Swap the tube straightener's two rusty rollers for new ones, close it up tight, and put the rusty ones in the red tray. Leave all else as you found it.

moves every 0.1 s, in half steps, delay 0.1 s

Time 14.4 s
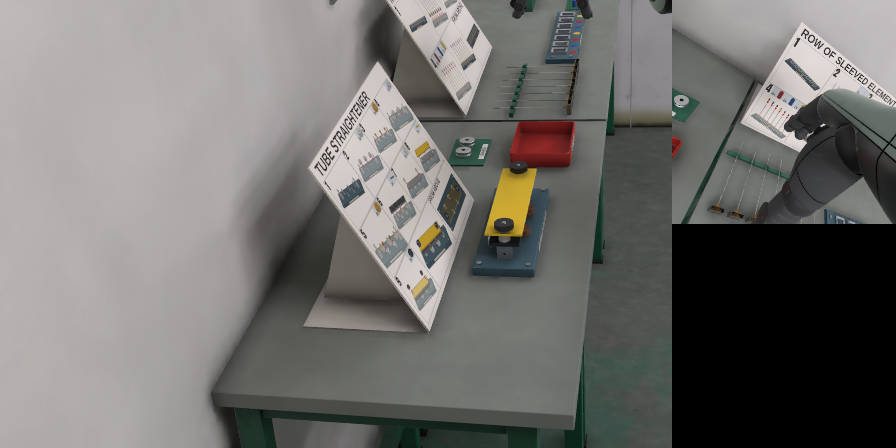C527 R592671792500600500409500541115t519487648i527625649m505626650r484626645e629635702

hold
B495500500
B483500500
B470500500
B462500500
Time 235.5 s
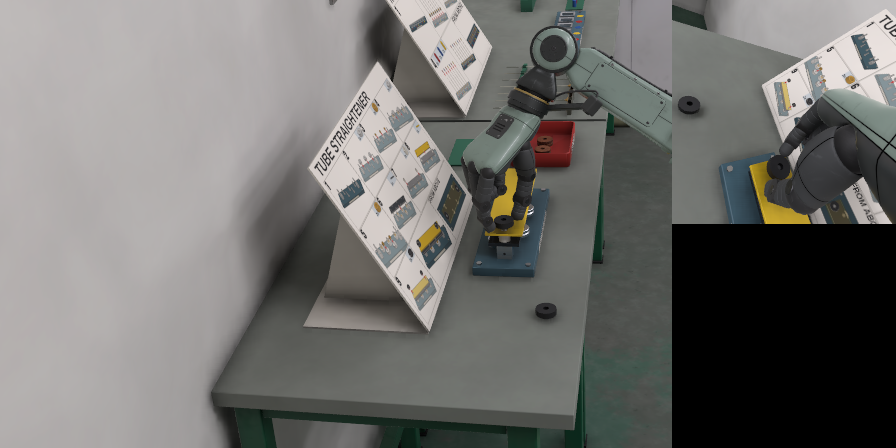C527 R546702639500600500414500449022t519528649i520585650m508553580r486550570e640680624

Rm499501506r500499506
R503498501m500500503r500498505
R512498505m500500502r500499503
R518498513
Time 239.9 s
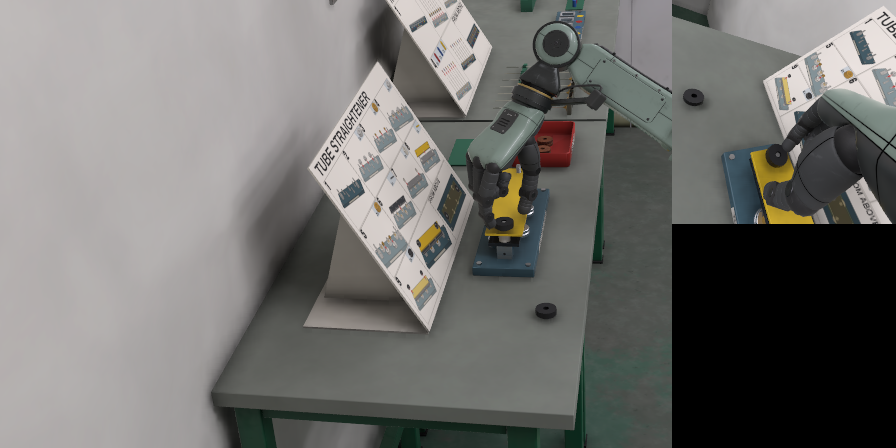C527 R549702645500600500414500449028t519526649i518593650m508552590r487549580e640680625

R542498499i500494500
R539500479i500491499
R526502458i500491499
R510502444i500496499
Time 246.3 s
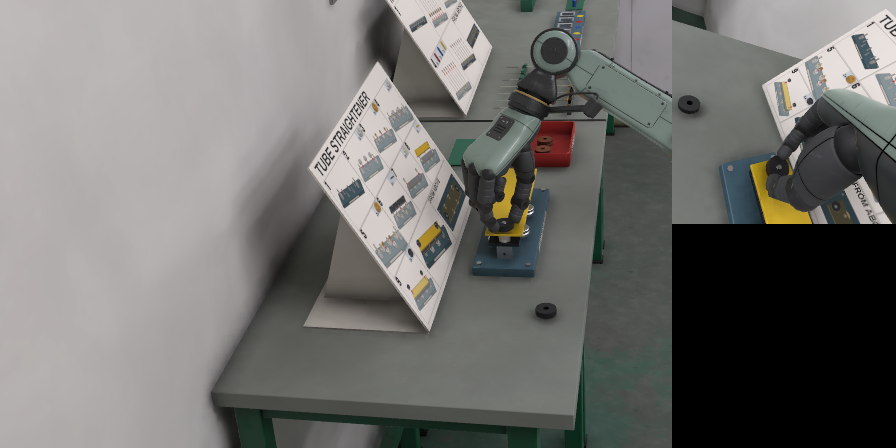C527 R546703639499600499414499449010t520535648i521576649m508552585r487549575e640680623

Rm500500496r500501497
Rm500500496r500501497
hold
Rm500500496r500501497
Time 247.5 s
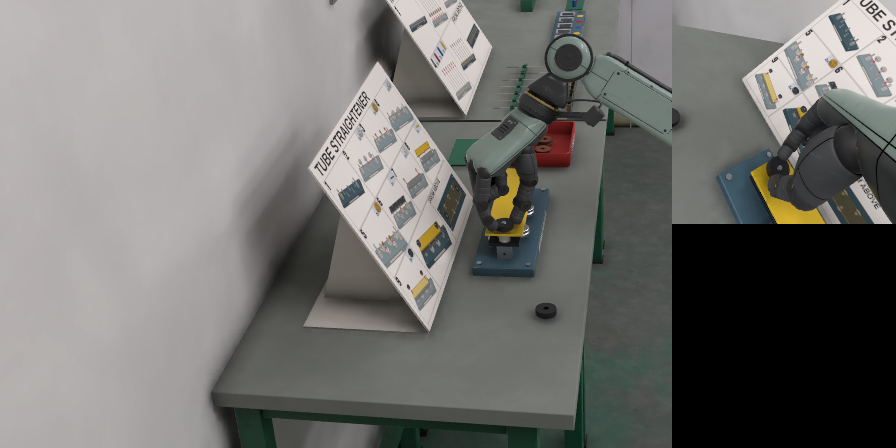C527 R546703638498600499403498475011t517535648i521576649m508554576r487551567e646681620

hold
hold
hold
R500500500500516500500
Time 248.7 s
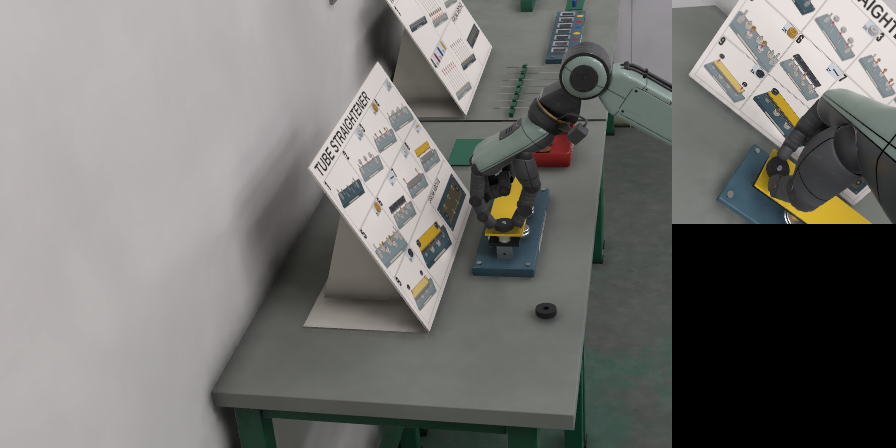C527 R546703639499600500402499519011t518535648i521576649m508554576r487551567e653681617

hold
hold
R498500501500516500500
R500500500500534500500
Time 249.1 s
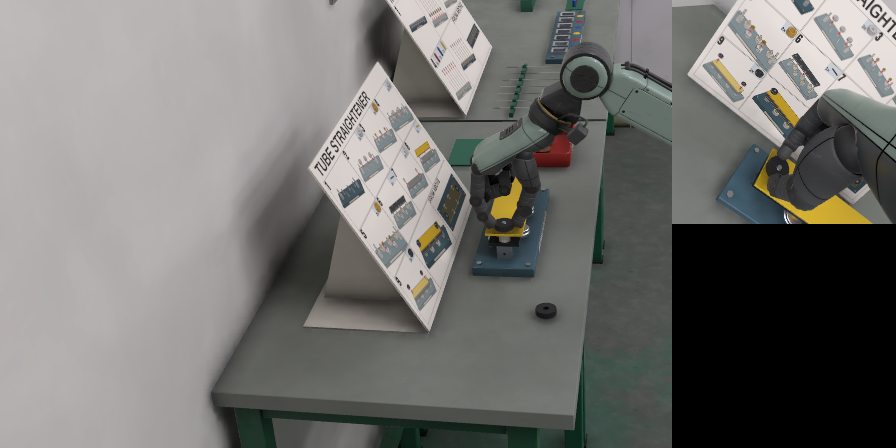C527 R546703639499600500402499520011t519535648i521576649m508554576r487551567e653681617

R500500500500538500500
R500500500500538500500
R500500500500538500500
R500500500500536500500t507517495
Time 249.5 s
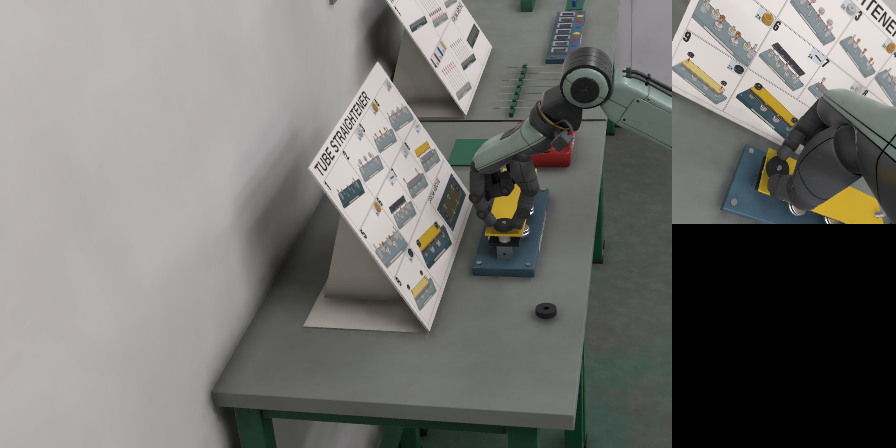C527 R546703639499600500412499547011t518536648i521576649m508554576r487551567e653681616

R500500500502522499500
hold
R501500502500502500500
Rt509517495
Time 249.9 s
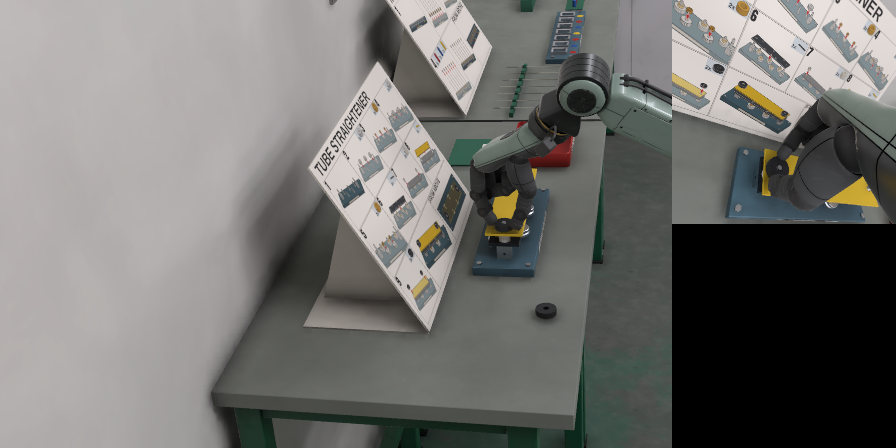C527 R546702639499600501419498558011t517536648i521576649m508554576r487551567e652681616

hold
hold
hold
R500502500500516500500
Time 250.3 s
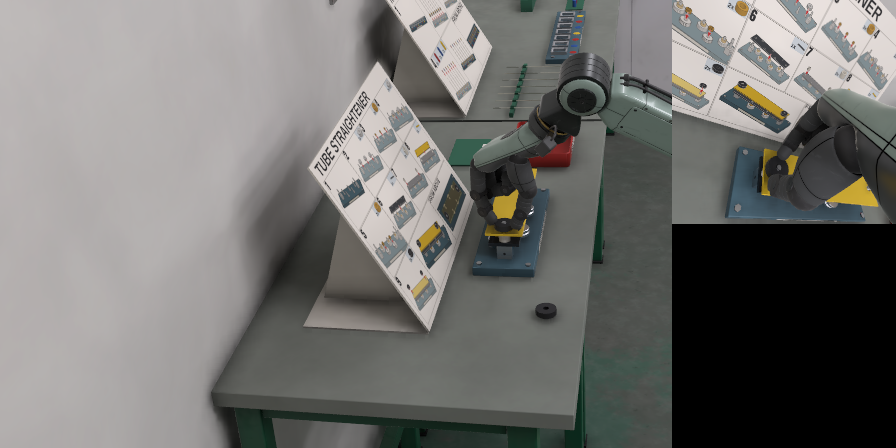C527 R546702639499600501419498559011t518536648i521576649m508554576r487551567e652681616

R500502500500534500500
R500502500500538500500
R500502500500538500500t509517495
R500502500500540500500
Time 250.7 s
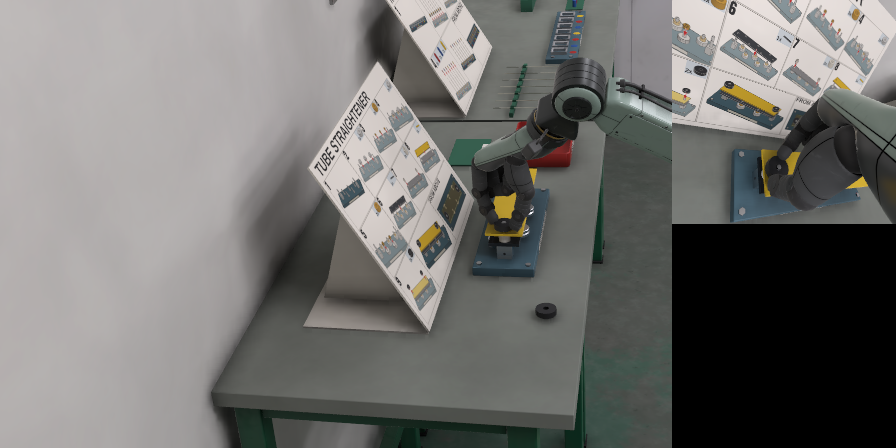C527 R546702639498600501434498575011t518536648i522576649m508554576r487551567e648681616

R500502500499540498500
R500502500501538497500
R499502498501536497500t511517495i501486496
R500502500499524498500
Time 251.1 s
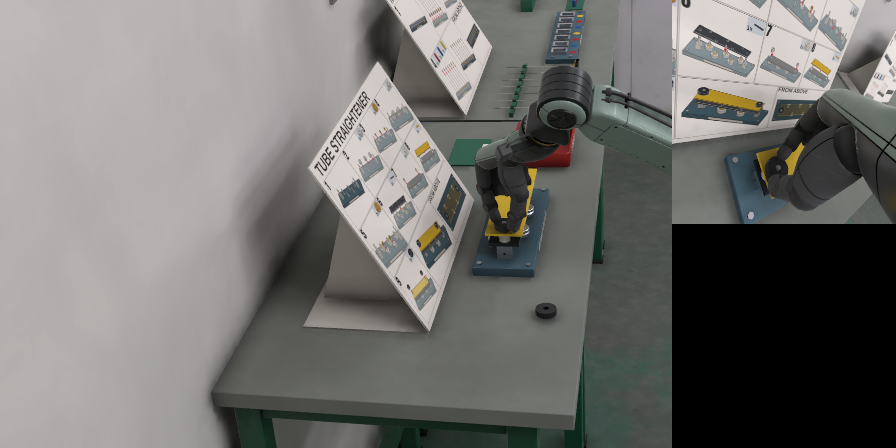C527 R546702639499600502455498589011t517535648i522576649m508554576r487551567e643681616

hold
Rt510512497i500490497r500500501
R500504500t507506499i499495499m500499502r500500502
Rt505503499i499498499m500499504r500499504
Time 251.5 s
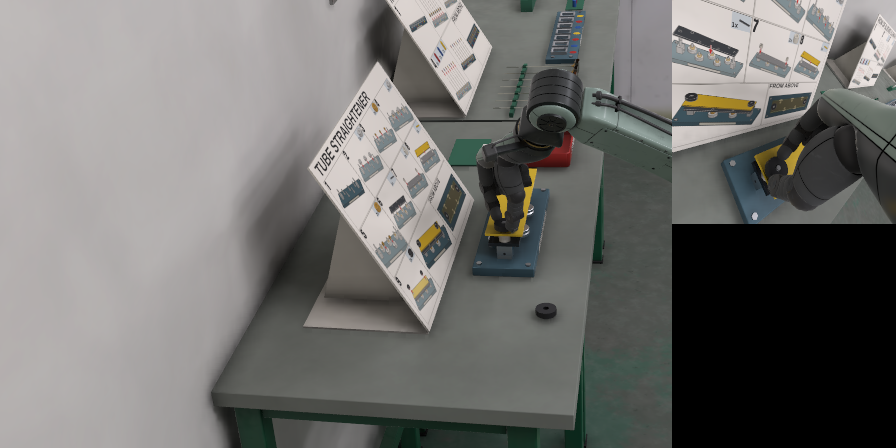C527 R546702639499600501464498593011t517535648i521577649m508554576r487551568e640680615

Rt506504499m500499505r500499504
Rm500499504r500499504
Rm500500503r500499503
R500500500i500495499
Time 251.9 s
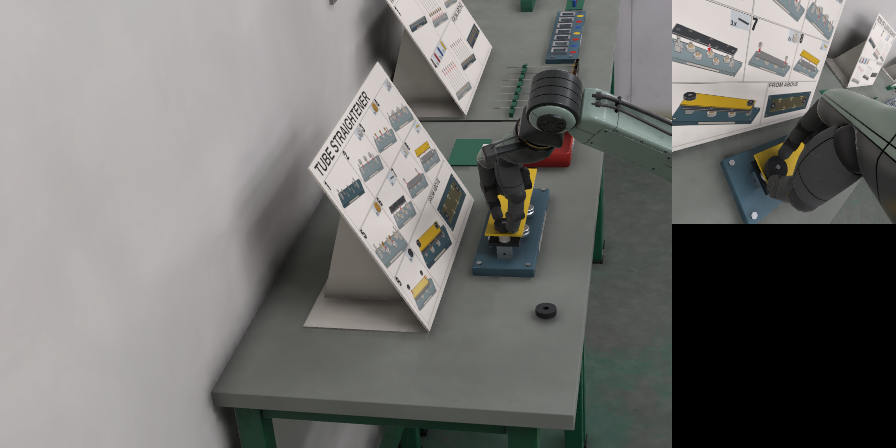C527 R546702639500600502465498594012t518535648i521578649m508553582r487550573e640680615

Rt506506499i501494499
Rt505507499i501493499r500500499
Rm500500499
Rt503506499i500494499
Rt501502499i500498499
Rt500499500i500501500m500500501r500500501
hold
Rt501499500i500501500
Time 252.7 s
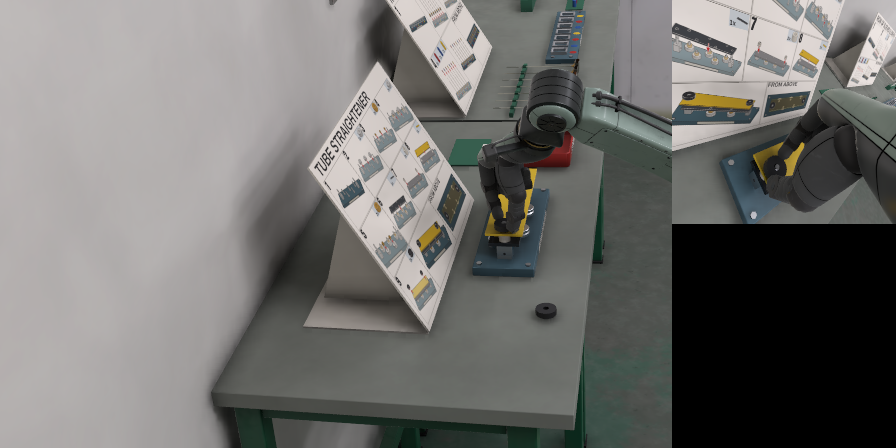C527 R546702639500600501465499594014t519533648i521579650m508553582r487550574e640680615

Rt501499500i500501500
Rt501497500i500502500
Rt501493500i499506500m500500501r500500501
Rt501493500i499507500m500500503r500499503
Rt500495500i499505500r500499505
Rm500500503
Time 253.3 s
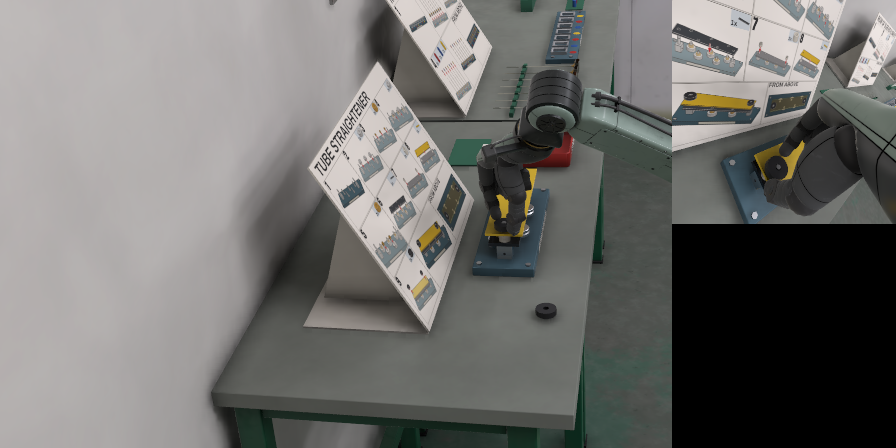C527 R546702639500600501465499594023t520527648i520585650m508553584r487549576e640680615

R498486501m499500503r500500503
R497470499
R500464496500498500500m500500503
R504470489500492500500m500500502
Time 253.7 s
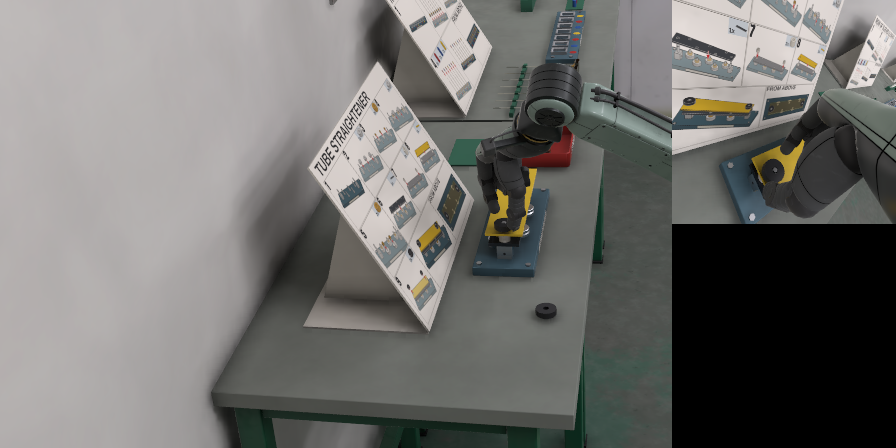C527 R546698639500600501465499593025t520525648i520587650m508553588r487549579e638680615

R503482483500488500500
R505496479500486500500
R508506471500480500500
R509508464500472500500
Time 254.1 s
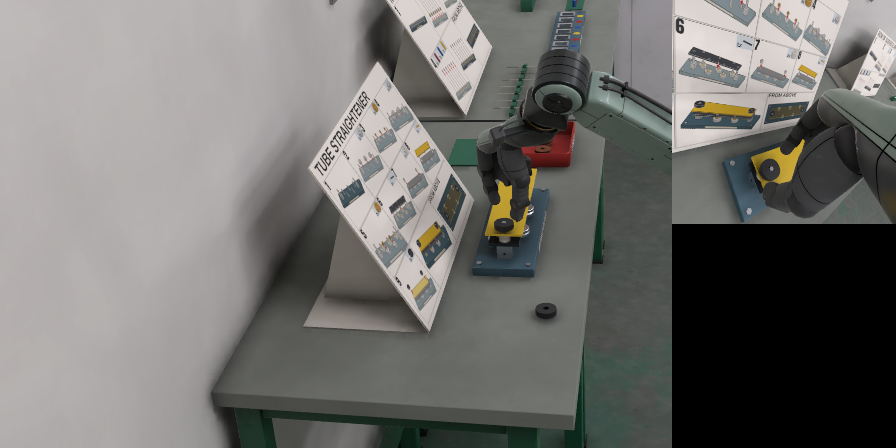C527 R547695635499600502455498590025t520525648i520587650m508552589r487549579e641680615

R509508460499470498500
R510510457497470499500
R508512458498470501500
R509514460498470501500
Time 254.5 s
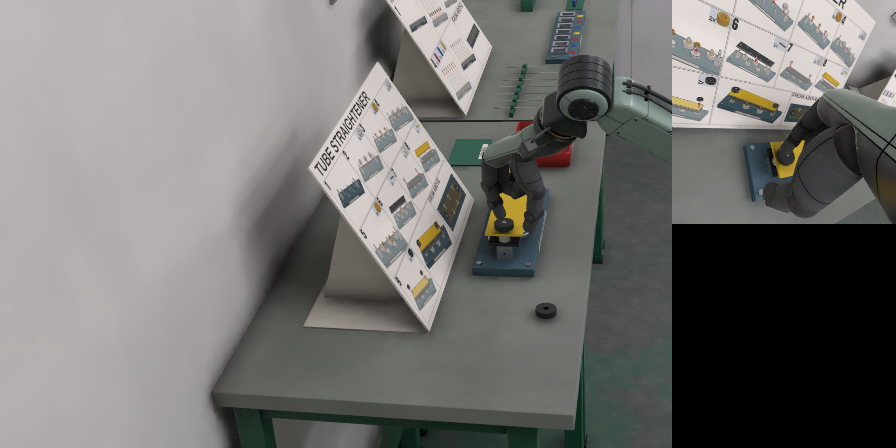C527 R549697626500600501436499577025t520525648i520587650m508552589r487549579e648681615

R511518459498470501500
R511522459498470501500
R509524460499470498500
R507526461499470498500
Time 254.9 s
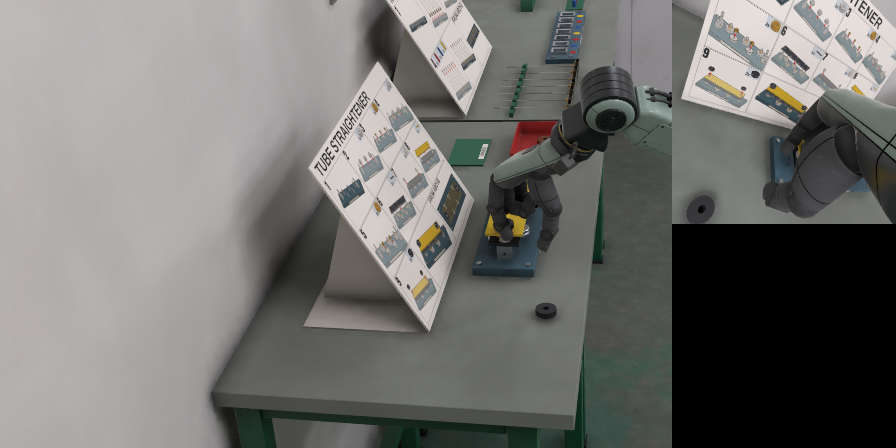C527 R552701616500600501420499560025t520525648i520587650m508552589r487549579e656681616

R509526460498470501500
R511524459498470501500
R510524462498472501500
R509524464497472499500
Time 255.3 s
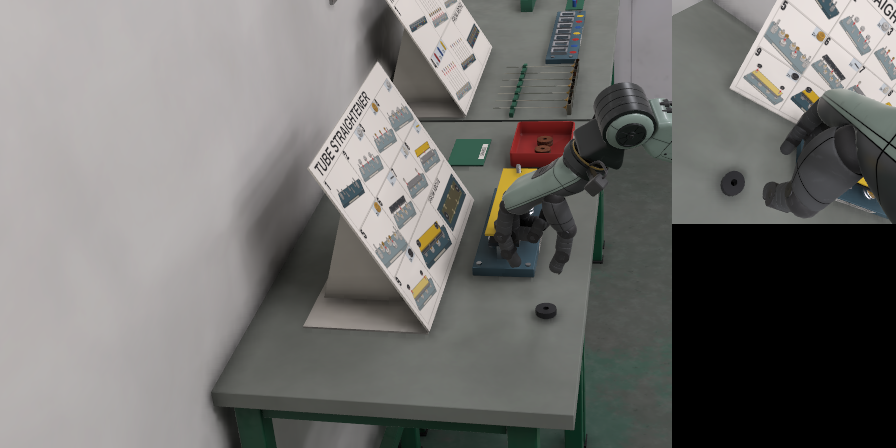C527 R554707607500600501408500540025t520525648i520587650m508552589r487549579e662681618

R505520470497478499500
R505514478498484501500
R504508489
R503502496500496500500
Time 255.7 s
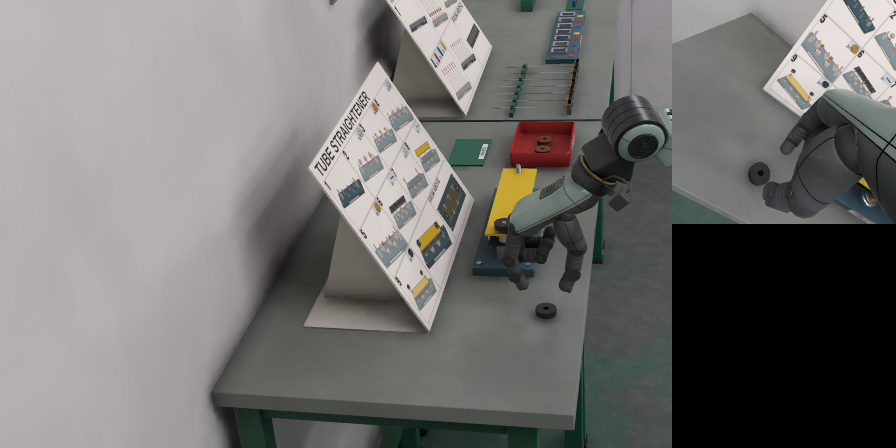C527 R555711601500600500403500525025t520525648i520587650m508552589r487549579e665681619

hold
hold
hold
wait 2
R498516496
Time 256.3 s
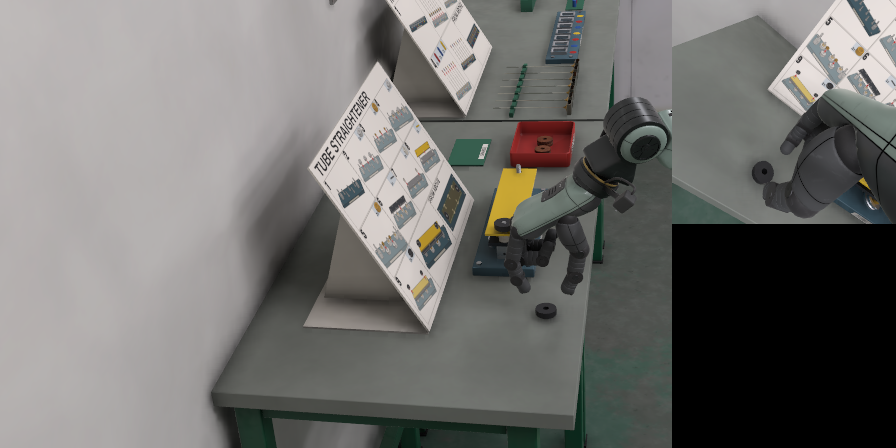C527 R556711601500600500403500525025t520525648i520587650m508552589r487549579e665681619

R497532495
R497536495
R497530495i500499500
R498518496t500504500i500496500
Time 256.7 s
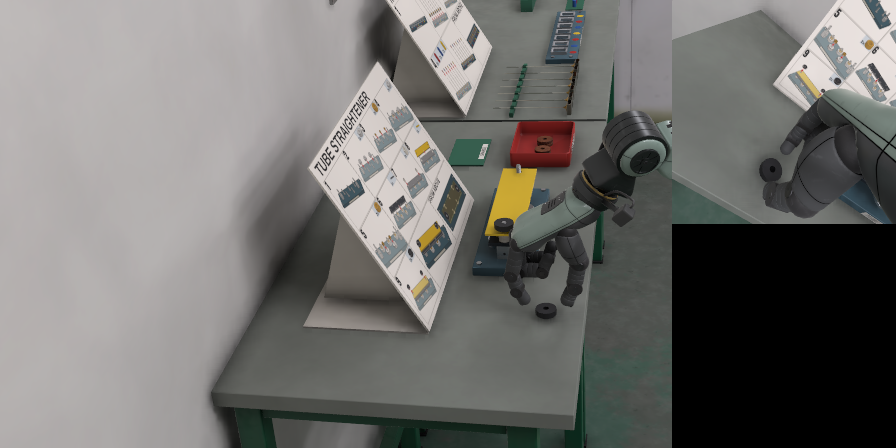C527 R555717600500600500403500525025t520525648i520587650m508552589r487549579e666681619

R500506500t500507500i501492500
Rt500510500i501489500
Rt500499501i500499500
Rt500503500i500496499m500500499r500500499
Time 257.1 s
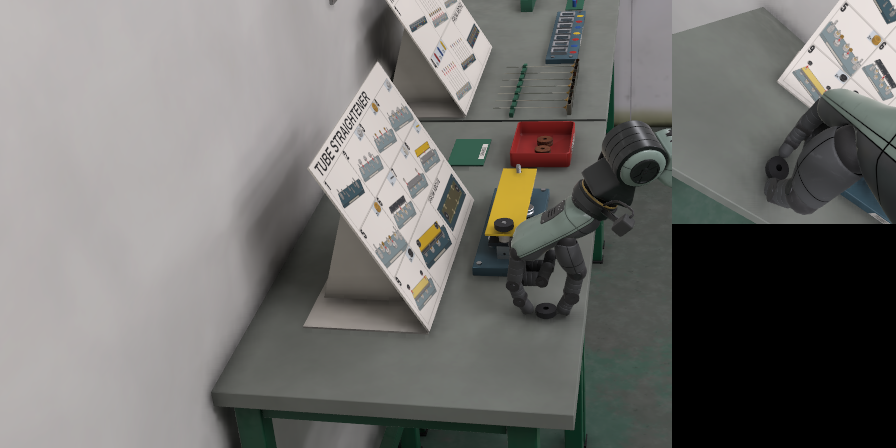C527 R555719600500600500403500525013t520533648i521578650m508552589r487549579e666681619

Rt500499500m500500501r500499500
Rt500506499i501492499m500500498r500500498
Rt501510498i502489498m500500496r500500496
Rt501512497i502489497
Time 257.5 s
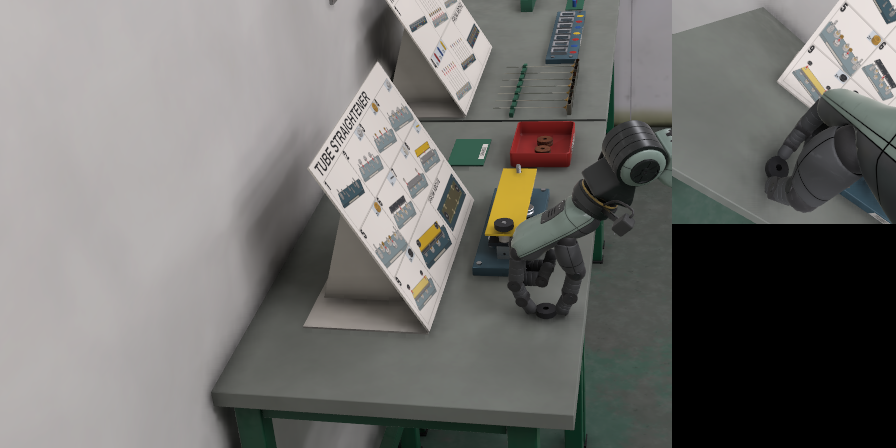C527 R555719600500600500403500525013t520532648i521576649m508552588r487548578e666681619

Rt501512497i501489497m500500496r500500496
R500498500t501512497i501489497m500500496r500500497
R500482500r500500497
R501462502m500500496r500501497
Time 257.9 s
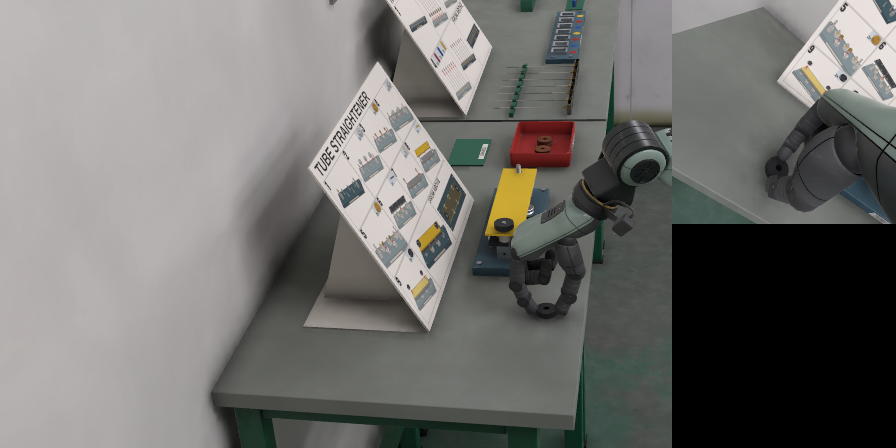C527 R555718600500600500403500525011t520534648i521575650m508553583r487549573e666681619

R501454511500498500500
R502458526500494500500m500500496r500501497
R501464542500490500500
R503466555500486500500m500501497r500501497
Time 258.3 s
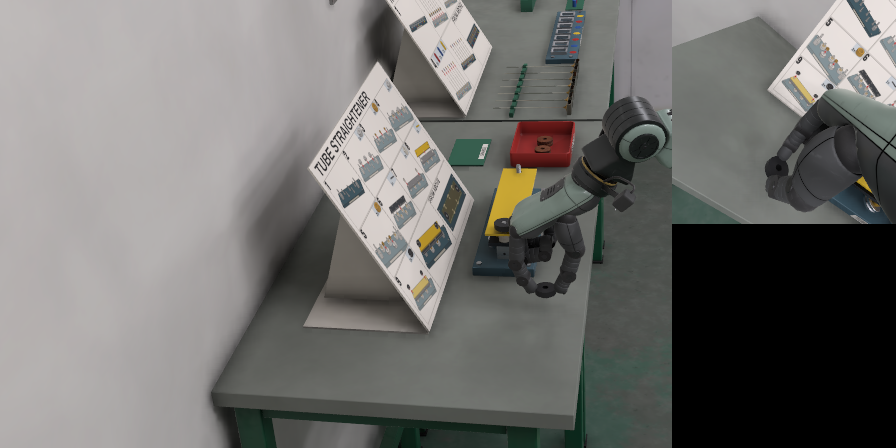C527 R555710603500600500403500523011t520534648i521575650m508553579r487550570e665681619

R503462565500484500500
R505460573500482500500
R504466576500482500500r500501499
R504474576502482499500
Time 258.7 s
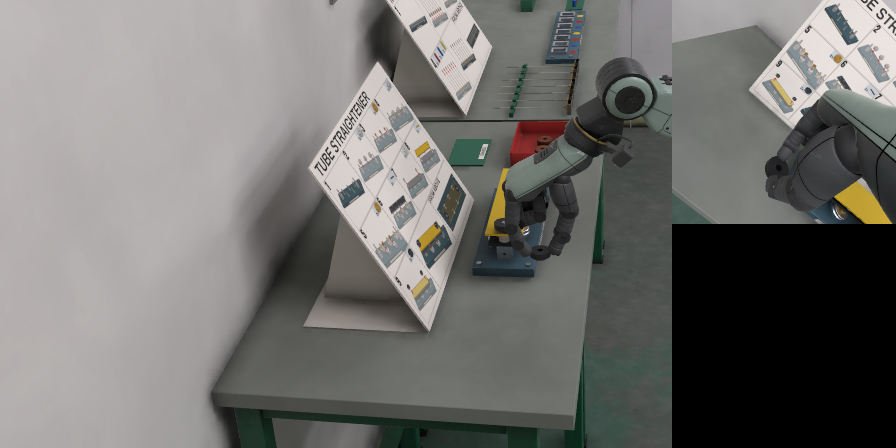C527 R556701619500600499400500508012t520534648i521575650m508554576r487551568e663681615

R505484578502480499500
R506494580502480499500
R505500582502480499500
R504502585502480499500
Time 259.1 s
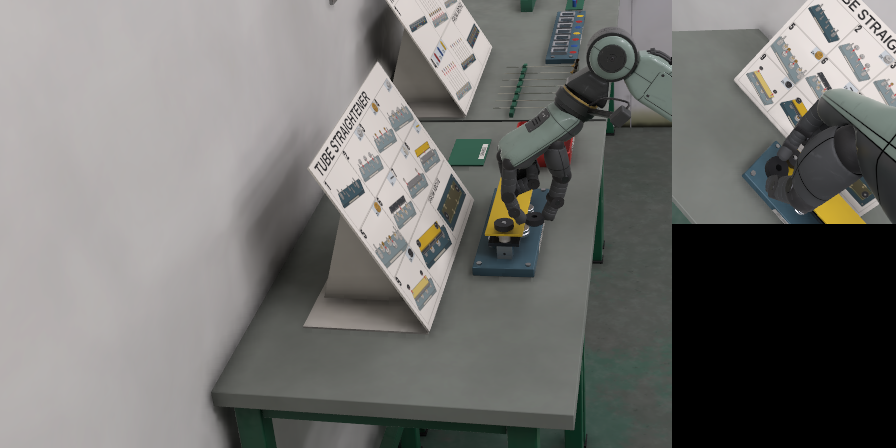C527 R557698636500600500400500493012t520534648i521575650m508554576r487551567e656681616

R504500585501478497500
R506500584499478498500
R506500584500480500500
R505500587502480499500
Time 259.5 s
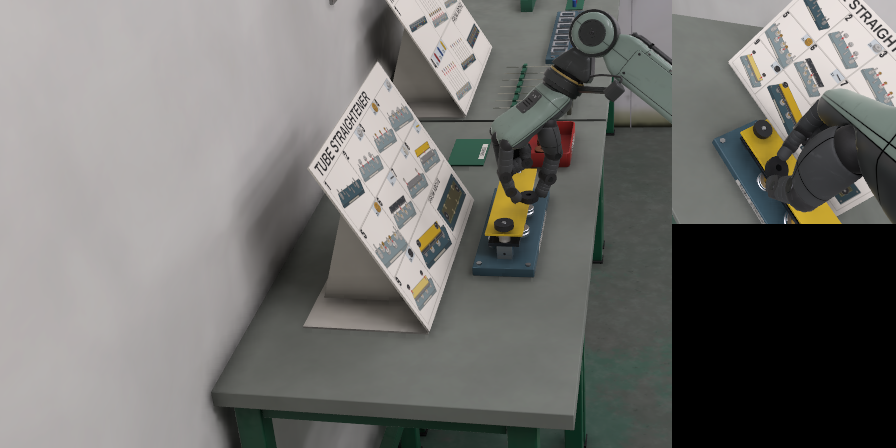C527 R557698655500600499403499476012t520534648i521575650m508554576r487551567e645681624

R505500587502478499500
R506500584502478499500
R505500582502480499500
R505500582501480497500
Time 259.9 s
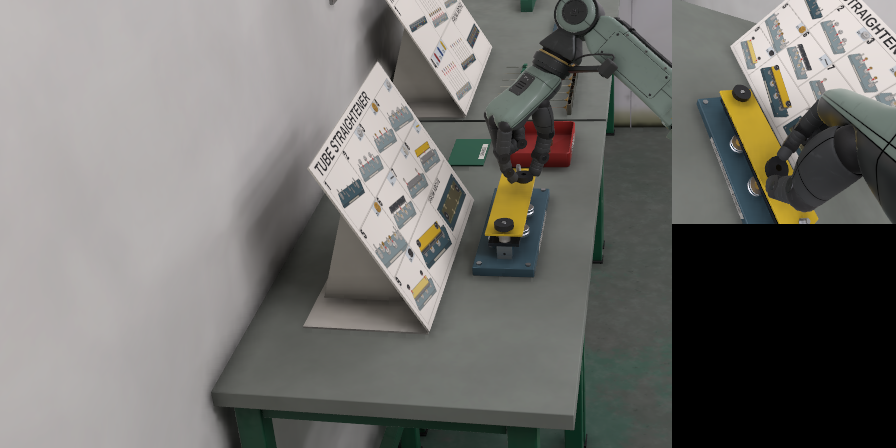C527 R558698675500600500408499460012t520534648i521575650m508554576r487551567e636678637

R505500569501484497500
R503500550500488500500
R502500530
R501498511502498499500
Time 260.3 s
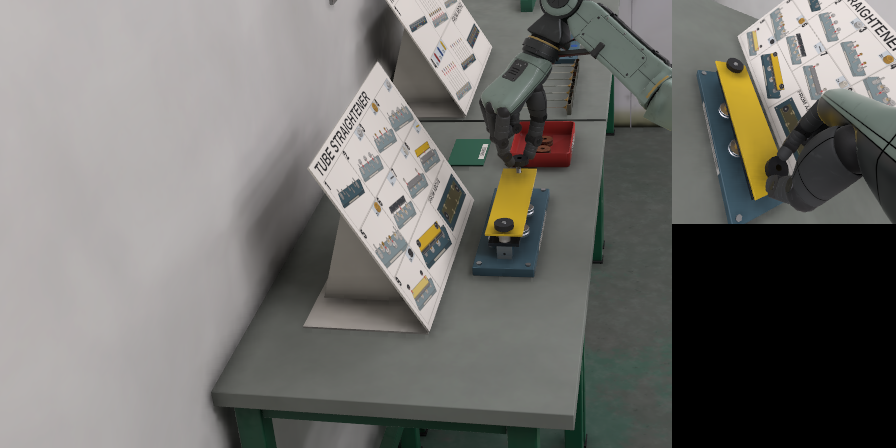C527 R559698688500600499414499450012t520534648i521575650m508554576r487551567e631674646

hold
hold
hold
hold
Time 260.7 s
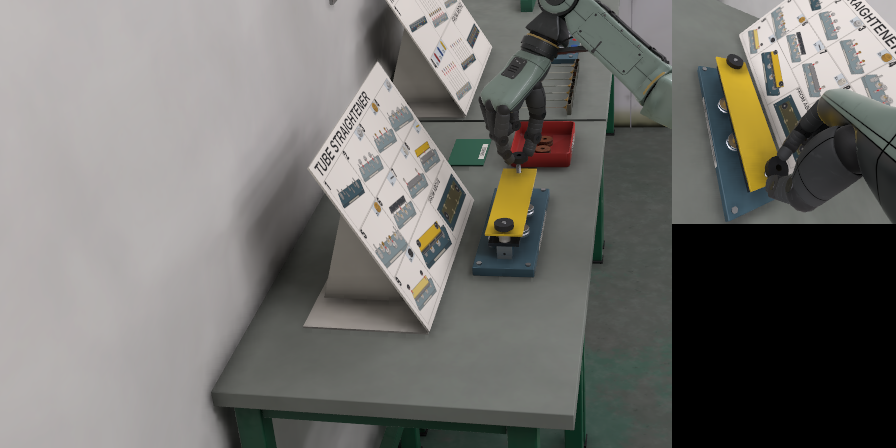C527 R559698689500600500414500449012t520534648i521575650m508554576r487551567e631674646

R498500501
R497500499
R497504499
R498508501
R500510500
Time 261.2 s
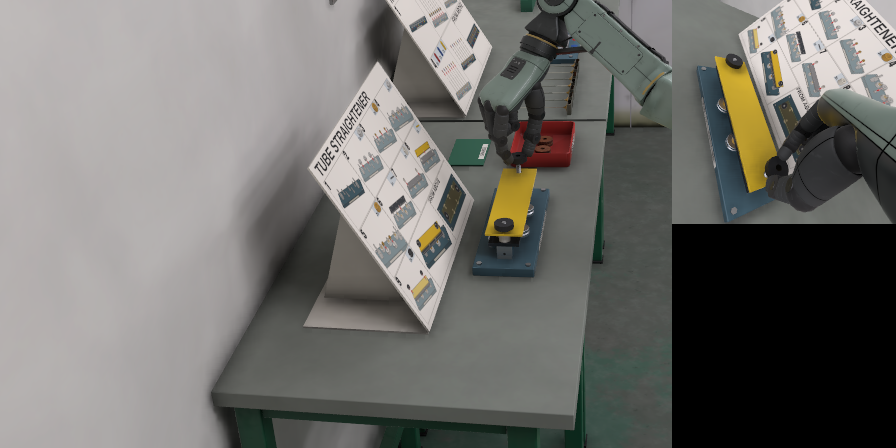C527 R558699689500600500414500449012t520534648i521575650m508554576r487551567e631674646

R500510500
R500512500
R500510500
hold
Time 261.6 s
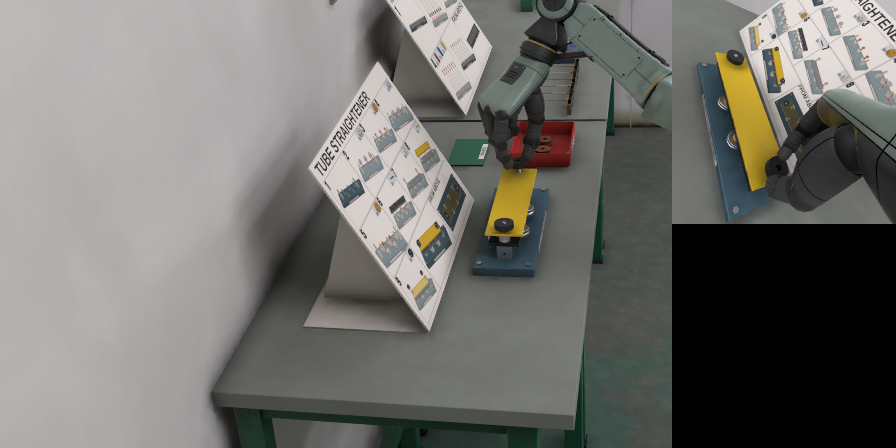C527 R558701689500600500414500449012t520533648i521575650m508554576r487551567e631674646

R500500500
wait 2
Rt501508498i501493498
Rt500502500i500498500
Rt500499500i500501500
hold
Rt500499500i500501500
Ri500501500
Rt500496500i499504500
Rt500492500i499509500m500500502r500498505
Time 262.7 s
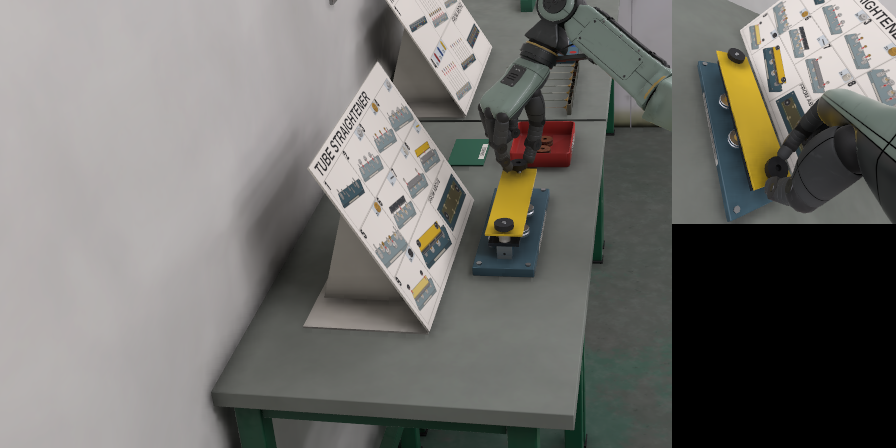C527 R558701689500600500414500450015t520531649i521577650m508554576r487551567e631674646

Rt500494500m500499509r500498506
Rt500497500m500500507r500499506
Rm500500507r500499507
Rt500501500i500501500m500500506r500499506
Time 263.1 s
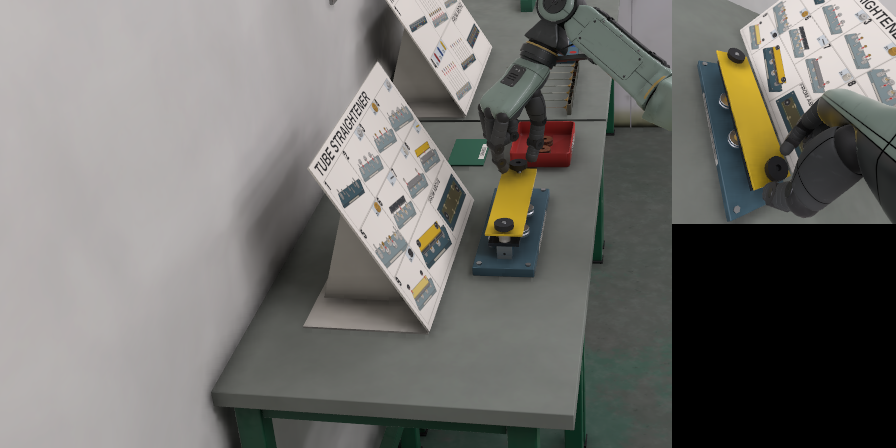C527 R558701689500600500414500450025t519525649i520586650m508553583r487549573e631674646

R503500501m500499505r500499505
R514500506m500500503
R523498515
R517498530m500500501r500500501
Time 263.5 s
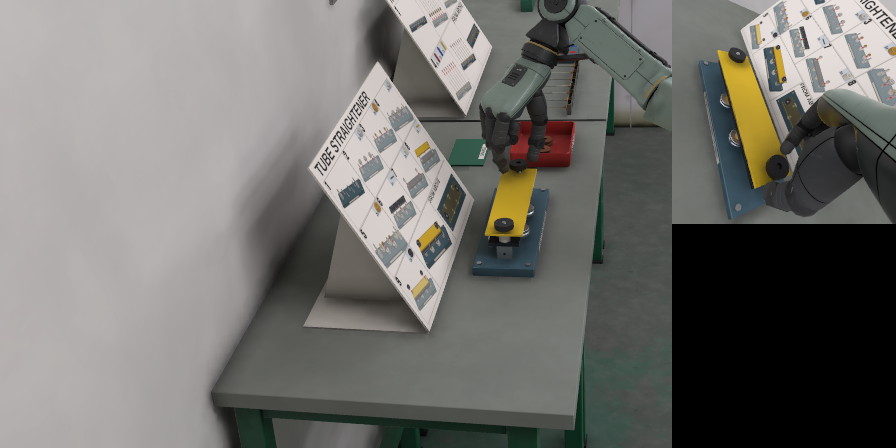C527 R560701690500600500414500450025t520526648i520587650m508552589r487548579e632674646

R510500538
R520500537500500500500i500494499
R534500523i500492499
R542500499i501490499
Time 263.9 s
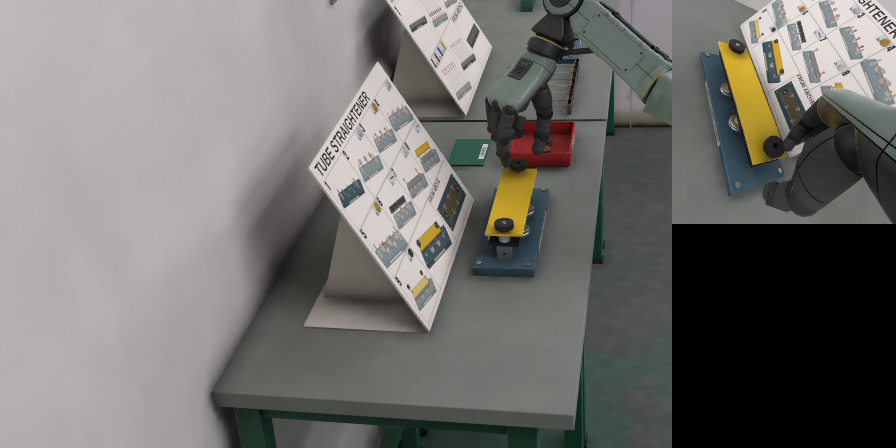C527 R564701697500600500414500449028t520526648i519592650m508552590r487548580e633673650

R539500476i501491499
R524500454i501493499
R501500453i500498500
R478502464i500502501
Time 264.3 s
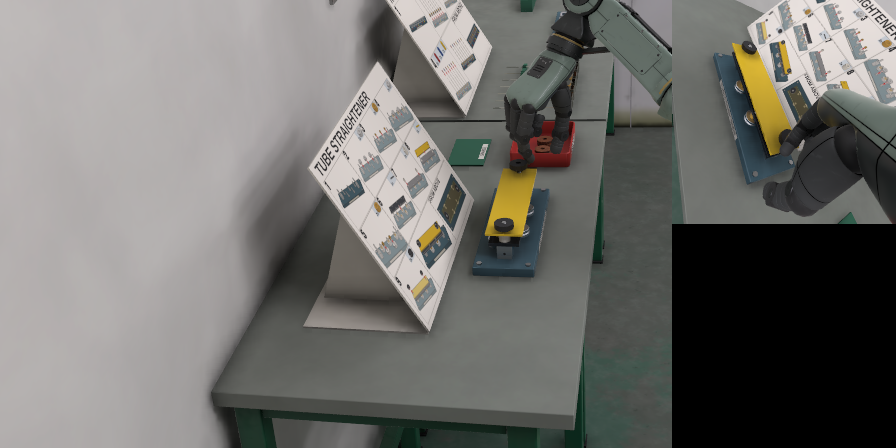C527 R570701692500600500414500450022t520526649i520581649m508552589r487548580e637676644

R464502482i499505501
R458500505i499509501
R461500524i498510501
R471500546i496513502
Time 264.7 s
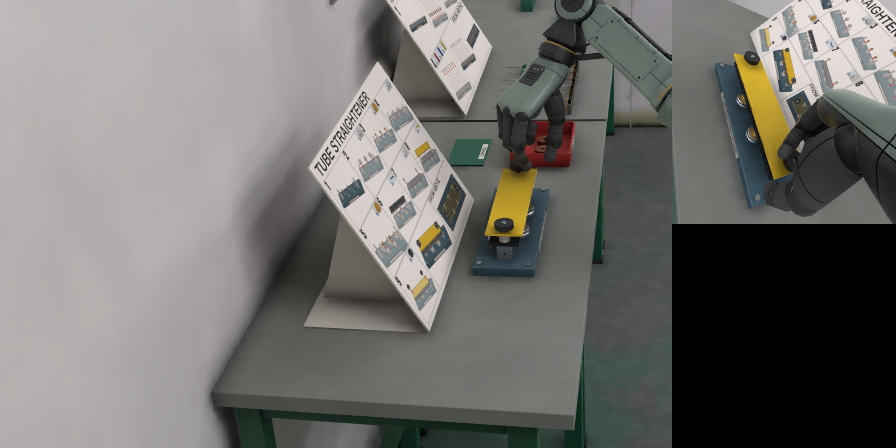C527 R565702688501600499414500449020t520526649i523578649m508552590r487548580e635676644

R493502553i496504500
R521502543i498499500
R538498523i499497500
R542498495i500495500
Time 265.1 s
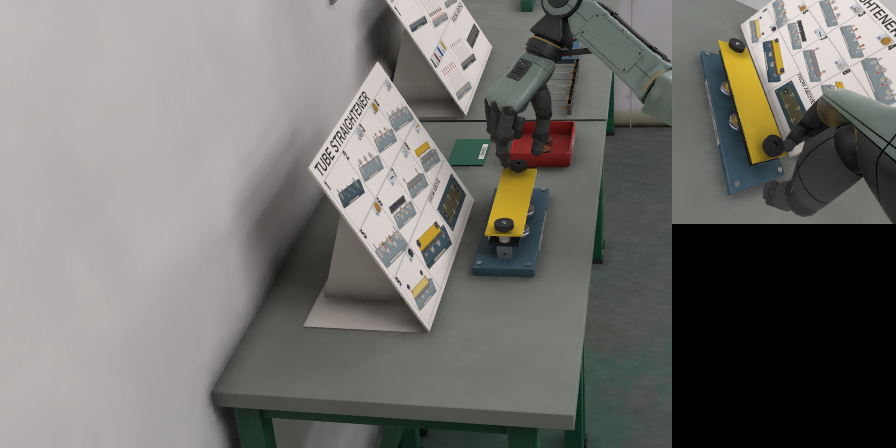C527 R564702698500600500414500449028t520526648i518594650m508552590r487548580e633673650

R535500476i500494499
R522500455i501490499
R512500438i501488499
R488500441i500499500
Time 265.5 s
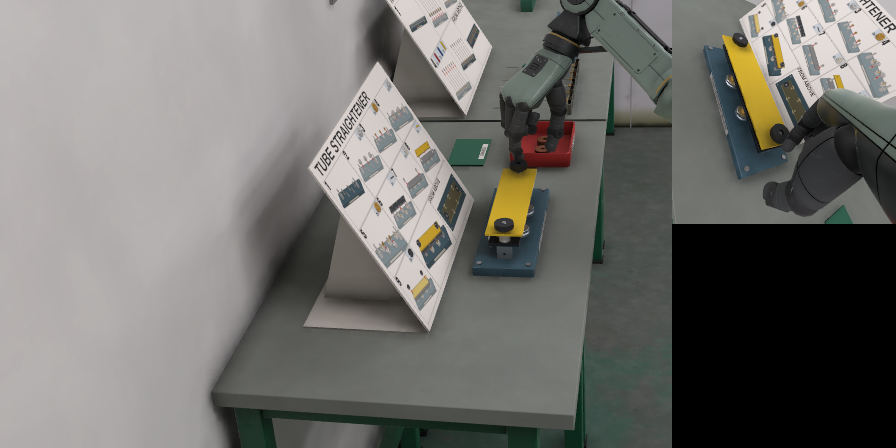C527 R569702695500600500412500452022t519526648i520581649m508552589r487548580e637676644

R464500469i499504501
R453504503i499505501
R461504528i499506501
R478502546i498507501
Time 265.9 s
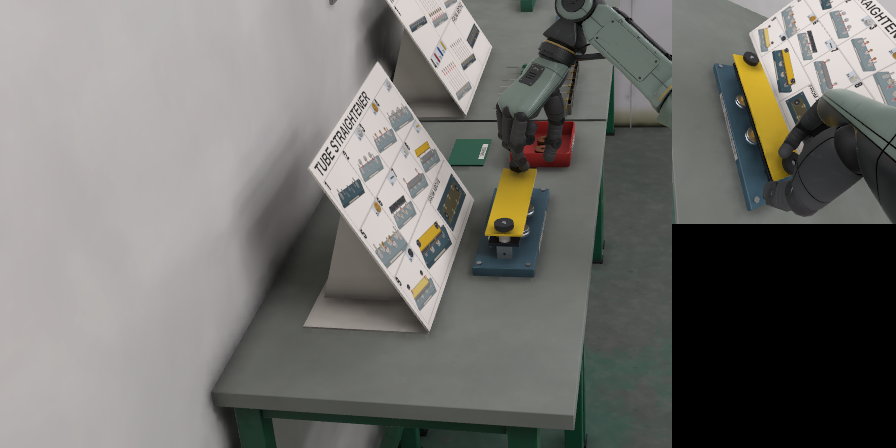C527 R564701688500600500414500449022t520526649i521581649m508552590r487548580e635675644

R502502548i498500499
R523500538i499497499
R537498522i500494499
R541498497i500492499
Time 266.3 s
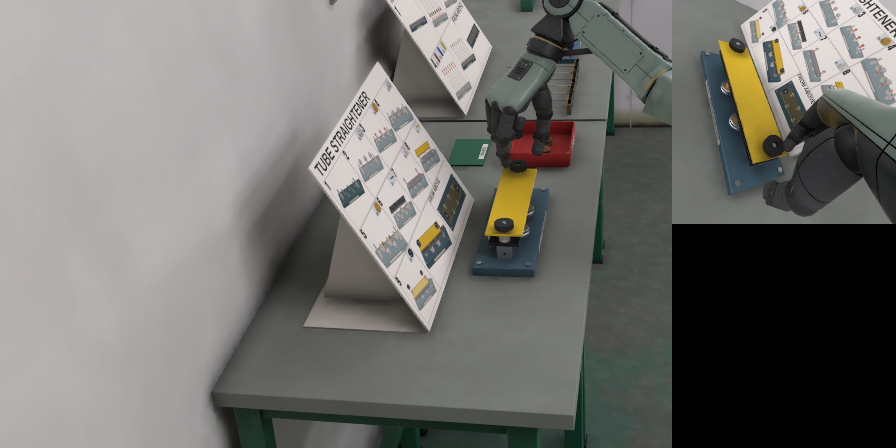C527 R564702697500600500414500449028t519526648i518594650m508552590r487548580e633673650

R538500477i501490499
R525502456i501492499
R505500448
R480500461i499501501
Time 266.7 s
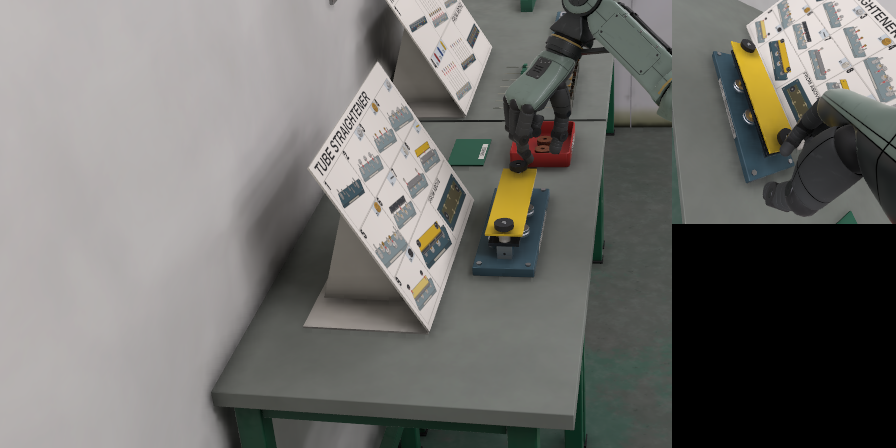C527 R570702693500600500413500450022t519526648i520582649m508552589r487548580e637676644

R463502480i499504501
R458502505i499506501
R461502526i498510502
R471500546i496516503
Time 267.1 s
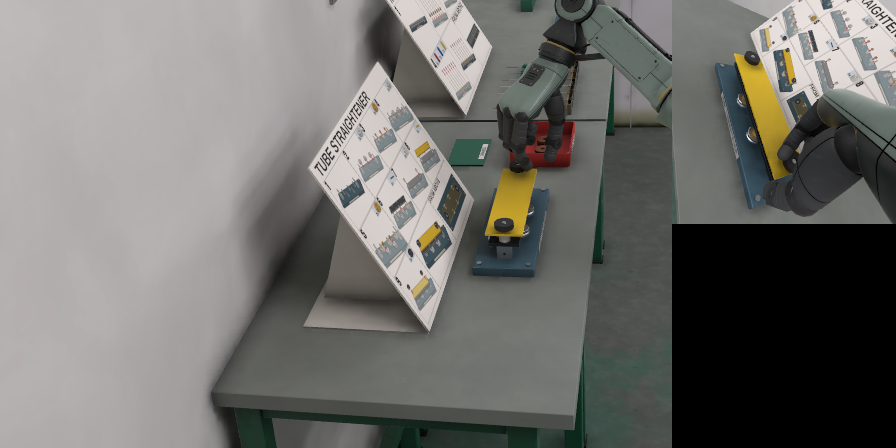C527 R565702688501600499414500448017t520526649i523572647m508552590r487548580e634675645

R483502560i495521504
R497506566i493523503
R510508564i491522502
R516510546i488517501
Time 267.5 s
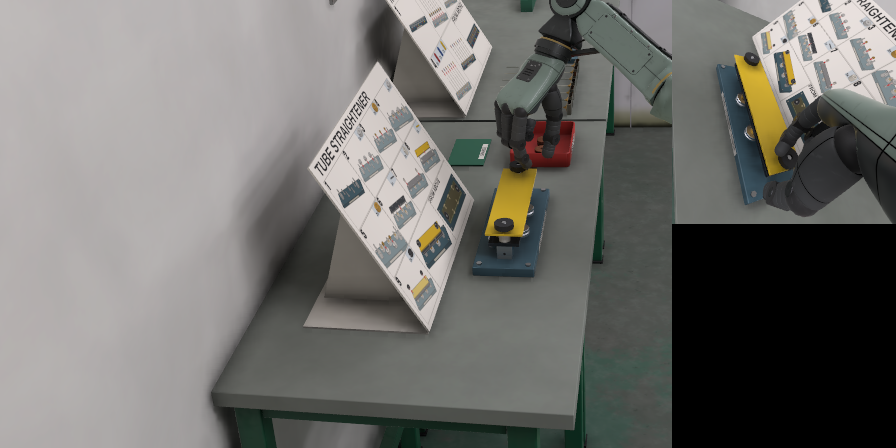C527 R567701692501600497416499445024t520526649i528587650m508552590r487548580e633674649

R513510518i486509499
R502510495i485500499
R488508479i487495498
R470508479i490494499
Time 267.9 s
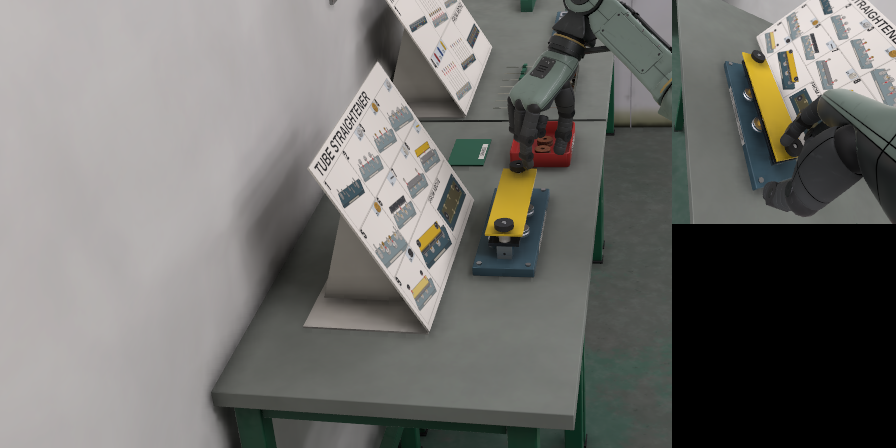C527 R571701691500600498416499446029t519526648i520596651m508552590r487548580e636676645

R459508489i492497499
R457504508i493499499
R462500519i493497498
R479500515i494495498
